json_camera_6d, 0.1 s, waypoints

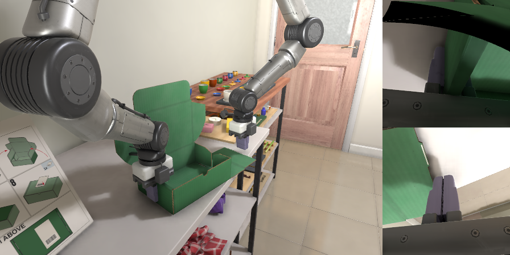R 188 64 971, 7 90 43, 71 -35 61, 0. L -97 178 714, 2 93 38, 71 -27 64, 9. Base. Camera 457, -1 -93 -37
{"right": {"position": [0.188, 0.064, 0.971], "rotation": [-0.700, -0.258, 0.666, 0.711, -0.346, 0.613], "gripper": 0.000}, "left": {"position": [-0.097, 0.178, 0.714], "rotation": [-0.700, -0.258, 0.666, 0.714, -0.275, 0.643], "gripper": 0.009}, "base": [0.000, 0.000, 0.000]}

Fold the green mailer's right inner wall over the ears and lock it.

{"right": {"position": [0.188, 0.079, 0.978], "rotation": [-0.703, -0.257, 0.664, 0.708, -0.347, 0.615], "gripper": 0.005}, "left": {"position": [-0.097, 0.183, 0.716], "rotation": [-0.697, -0.259, 0.669, 0.717, -0.274, 0.641], "gripper": 0.007}, "base": [0.000, 0.000, 0.000]}
